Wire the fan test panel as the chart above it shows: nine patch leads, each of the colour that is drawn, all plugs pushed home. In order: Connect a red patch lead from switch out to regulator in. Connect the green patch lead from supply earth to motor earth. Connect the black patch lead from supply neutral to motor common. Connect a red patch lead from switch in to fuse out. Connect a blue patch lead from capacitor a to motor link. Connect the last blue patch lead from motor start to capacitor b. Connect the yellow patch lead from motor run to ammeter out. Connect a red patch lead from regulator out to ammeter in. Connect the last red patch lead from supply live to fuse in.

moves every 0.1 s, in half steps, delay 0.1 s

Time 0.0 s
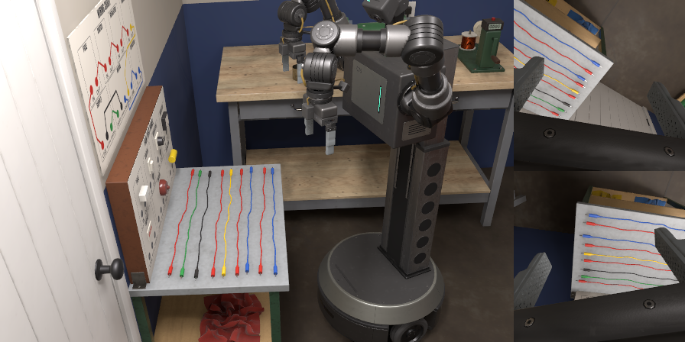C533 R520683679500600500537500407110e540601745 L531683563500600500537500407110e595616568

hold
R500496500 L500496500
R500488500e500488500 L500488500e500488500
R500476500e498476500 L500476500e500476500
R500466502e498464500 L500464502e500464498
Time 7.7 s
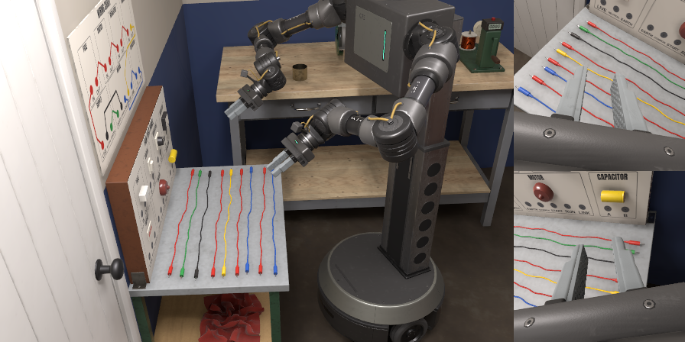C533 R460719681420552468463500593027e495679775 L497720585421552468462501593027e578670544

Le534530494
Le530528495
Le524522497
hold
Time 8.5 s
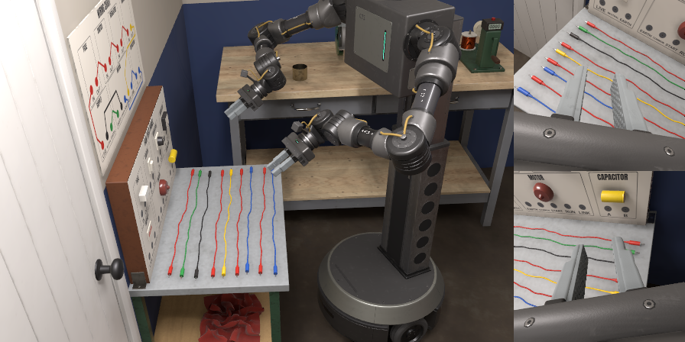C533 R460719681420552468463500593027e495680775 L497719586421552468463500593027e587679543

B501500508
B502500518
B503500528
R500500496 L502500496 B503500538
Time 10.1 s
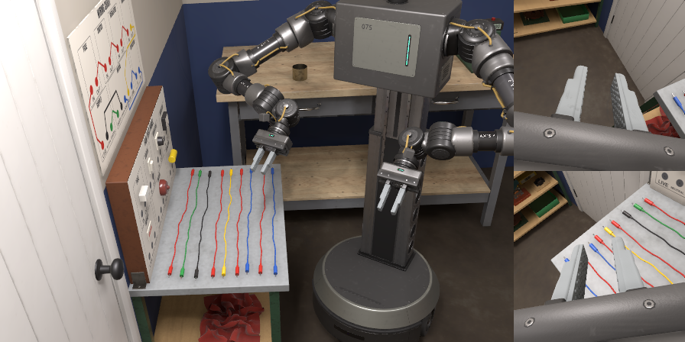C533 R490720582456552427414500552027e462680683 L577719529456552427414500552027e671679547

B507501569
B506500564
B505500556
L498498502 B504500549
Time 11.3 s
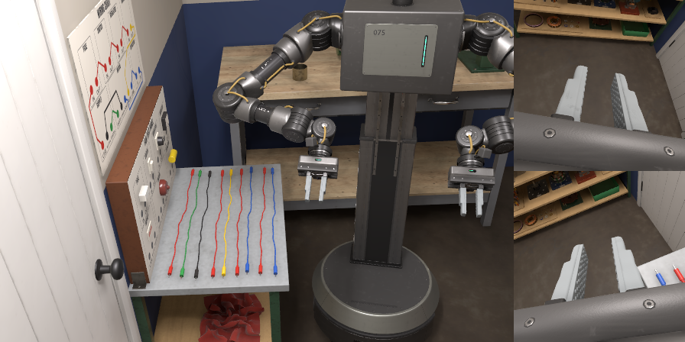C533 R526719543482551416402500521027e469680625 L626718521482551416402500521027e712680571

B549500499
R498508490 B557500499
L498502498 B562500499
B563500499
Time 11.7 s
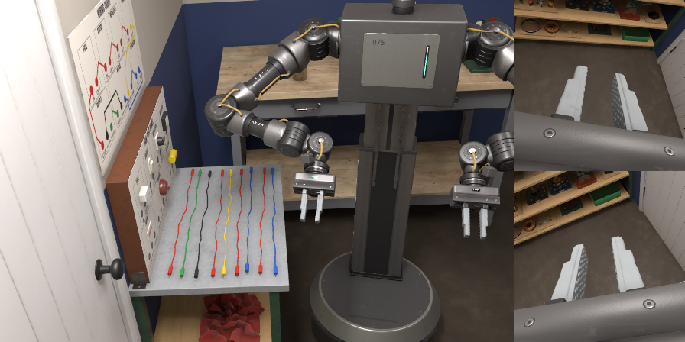C533 R521720521482552416402500522027e464680606 L621719498482552416402500521027e708680552

B561500500
B556500500
B548500500
B539500500
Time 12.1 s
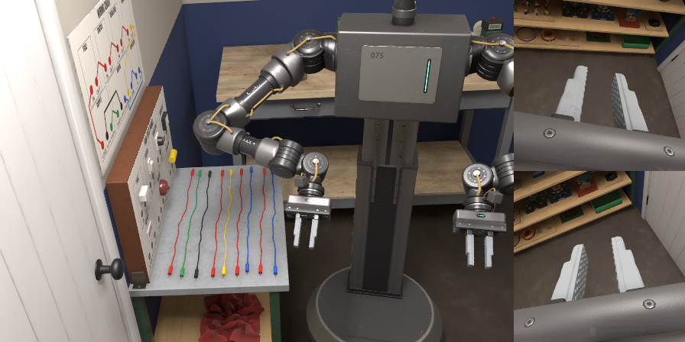C533 R515720496482552416402500522027e459680580 L615720473482552416402500521027e702680526

B526500500
B513500499
B503500497
B500500492
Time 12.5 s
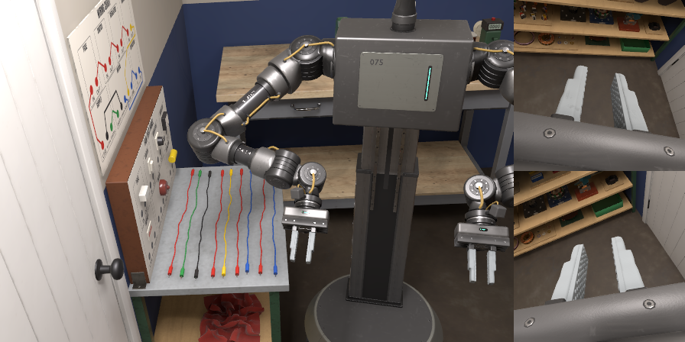C533 R513720486481552417402500522027e456680569 L613720463482552416402500522027e699680514

B500500483
B501500475
R494502498 L494502496 B502500467
B503500460
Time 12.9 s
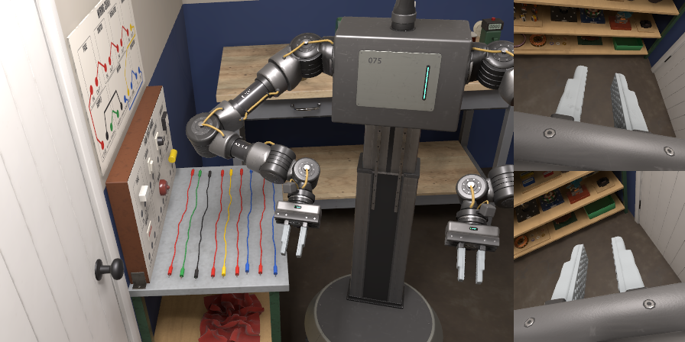C533 R506719492477552418404500527027e454680575 L604719463477551417404500527027e694680509

B503500453
B503500447
B504500441
R498500502 L498500500 B505500436
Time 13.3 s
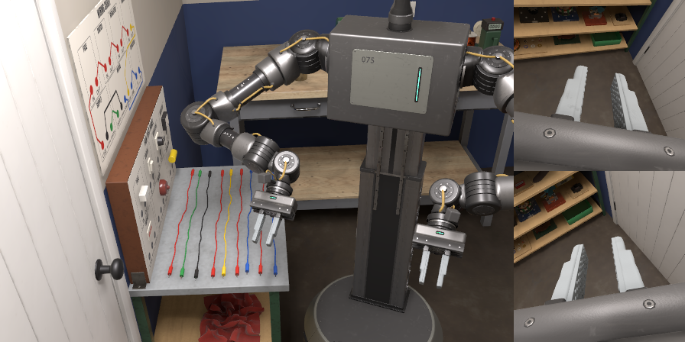C533 R487719505465552422409500541027e448680594 L580719462465551422409500541027e677680496

L498500500500502500500 B505500430
B505500426
L498498502 B505500422
B505500421
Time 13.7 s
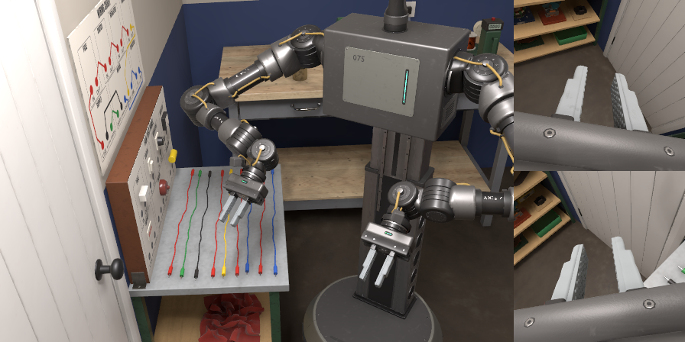C533 R464720529449552431420500559027e445680623 L546719467449551431420500560027e649679479

B506500418
R500500500 B506500416
B506500416
B506500415
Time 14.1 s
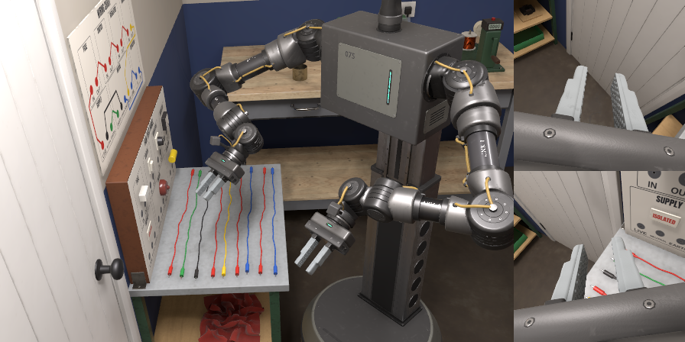C533 R445720561434552446436500577027e449679656 L509719481434551446437500578027e613679468

B506500415
B506500417
B506500419
B505500423
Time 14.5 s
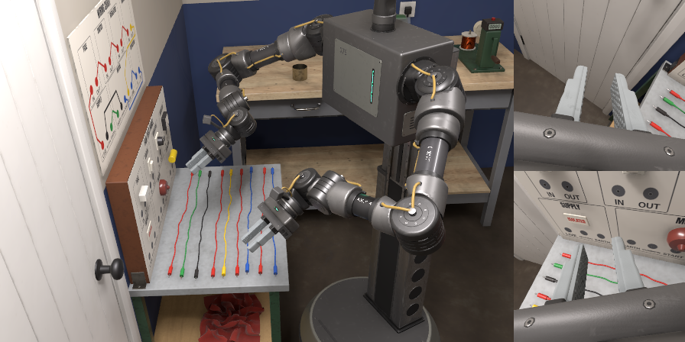C533 R434720598423552463457500590027e462679689 L477719504422551464458500591027e573679466

B505500425
B505500430
B505500436
B504500442
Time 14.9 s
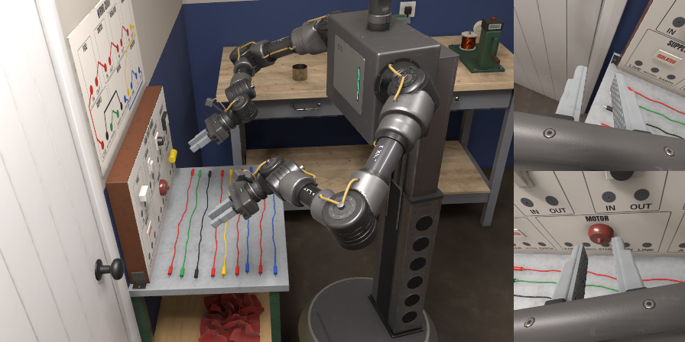C533 R432720631416552481478500598027e480679715 L454719531416551481479500598027e539679473

L502500498 B504500448
B504500455
R500498496 B503500461
L500500498 B502500468
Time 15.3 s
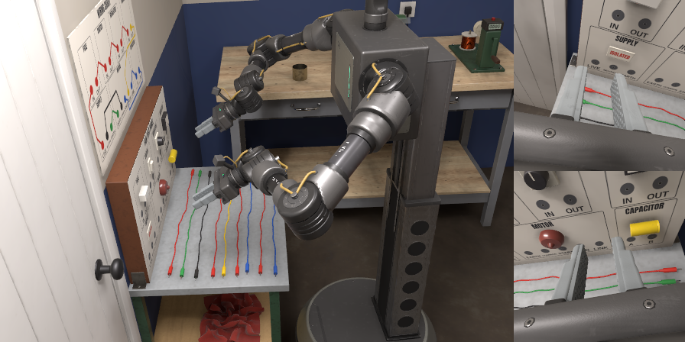C533 R435719654415552494493500600027e495679731 L442719551414551494493500600027e516679482

B502500477
L502498496 B502500484
R500500496 L502498494500498500500 B501500492
L500500496
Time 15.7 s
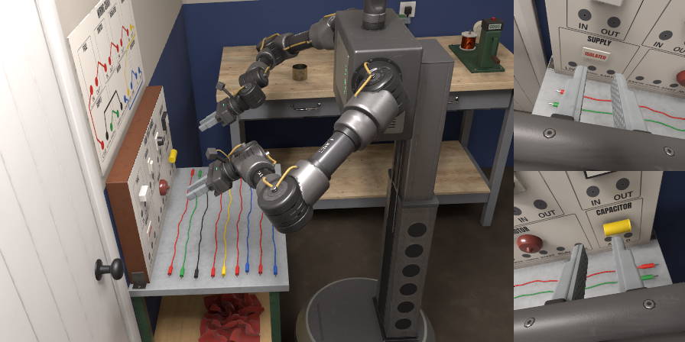C533 R437719663414552499499500600027e504680737 L437719561414551500500500600027e505678487

hold
L500498500
hold
hold
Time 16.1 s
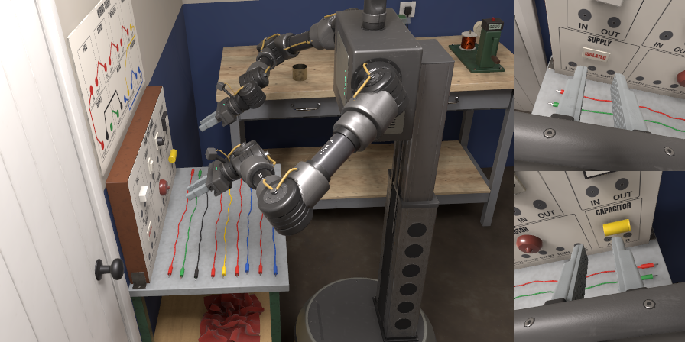C533 R437719663414552500499500600027e504680737 L437719560414551499499500600027e505679488

R500502502 L500502500
R496508504500506498500 L496510496500494498500
R491518512500516498500 L492520492500484496500
R489534520500524494500 L488534489500476494500
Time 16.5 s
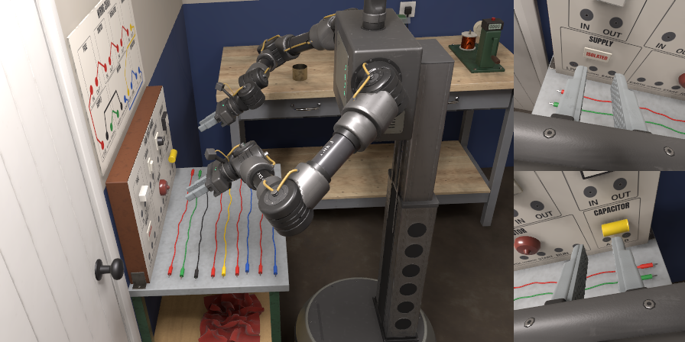C533 R437721664415552502503500600027e505682737 L437721560415552496496500600027e505681488

R483538523500530494500 L485540485500470494500
R485550527498534492500 L483548483500466494500
R481546527498536494500 L483550483502464494500
R483550527498536494500 L483550483502464494500
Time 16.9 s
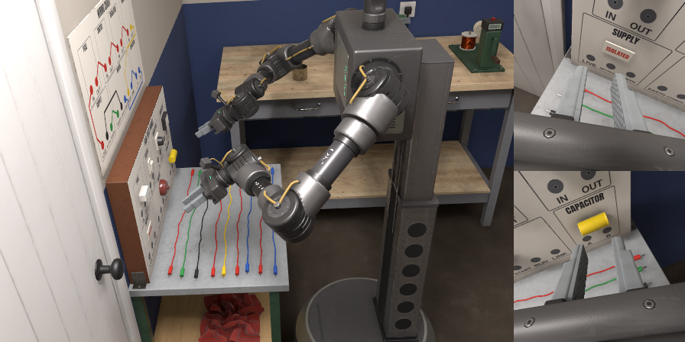C533 R433729669420556520525500597027e506692730 L433730557420556478474500597027e507693496

R483550527498536494500 L483550483502464494500
R483548527496536494500 L483550483502464494500
R485550527496536492500 L483550483504466494500
R483548527496536494500 L485550483504466494500
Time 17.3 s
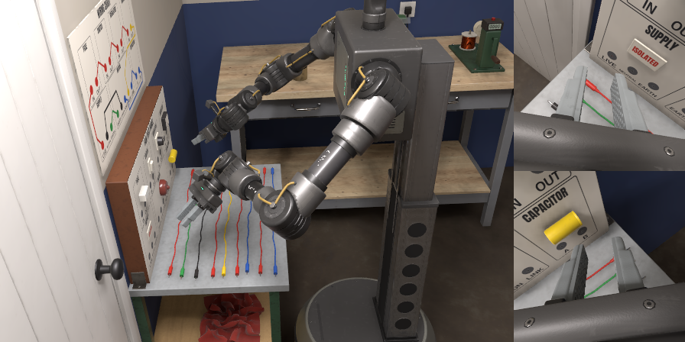C533 R429740674431561539549500587027e506699721 L430741553431560460450500586027e505700507

R485550527496536494500 L485552483504464494500
R485550525494536496500 L485550485504464494500
R485554525494536494500 L483554485506464494500
R485558525494536494500 L481560487506466494500
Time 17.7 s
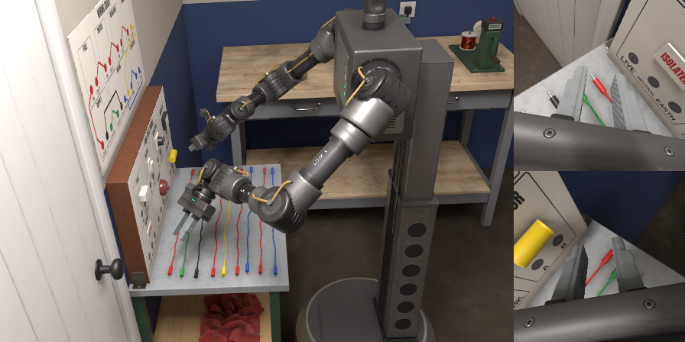C533 R426751680446565553570500571027e505704712 L426752549447565446429500570027e504705518

R485564521494534496500 L480564489506466496500
R485570515494534498500 L478570491506466496500
R485574511494532498500 L478572493506468496500
R490564506496526498500 L482562497504476498500
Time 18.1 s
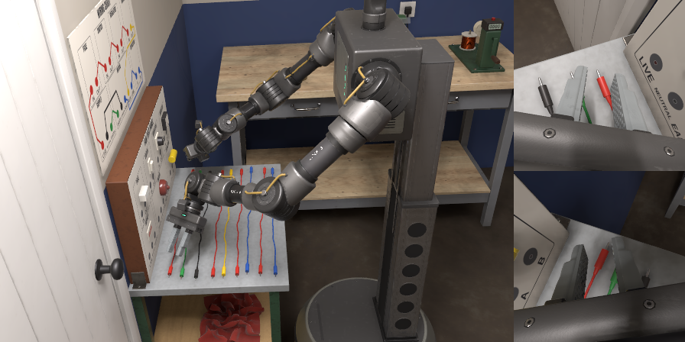C533 R423765685463569562586500551027e502708699 L422766547464569437413500550027e500706532

R494550502496518498500 L488546499504482500500
R498526500498508500500 L494524500
hold
hold
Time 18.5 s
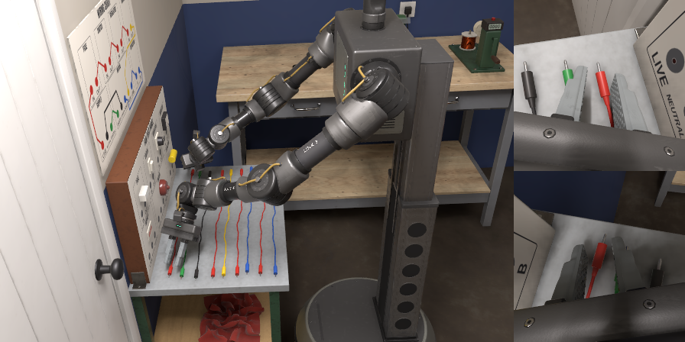C533 R422774685471571565591500541027e500707687 L420775546472571435408500540027e497704546

hold
hold
R494512498 L492510504500504498500
R490524496 L486520505500508498500
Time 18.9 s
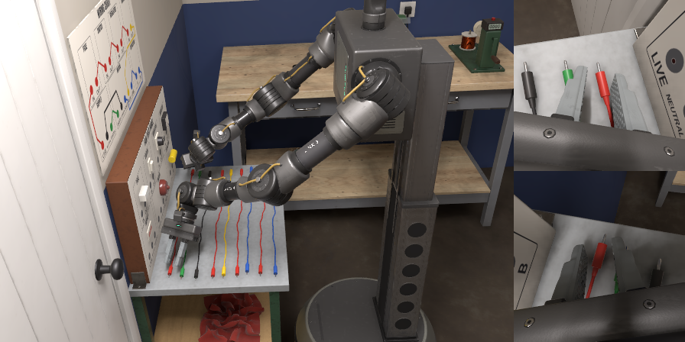C533 R422774685471571564591500541027e500708688 L419775546471571435409500541027e497704546

R490526496 L486524505500508500500
R492524496 L490524504
R496518498 L494518502500502500500
R500512500 L498512502
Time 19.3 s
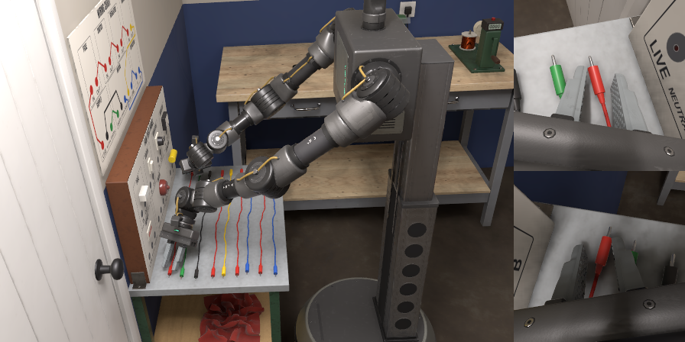C533 R420780684471571564591500541027e498706681 L417780547469571437410500545027e496703553

R500508502 L500508502
R500506498
R500504498 L500504500
hold
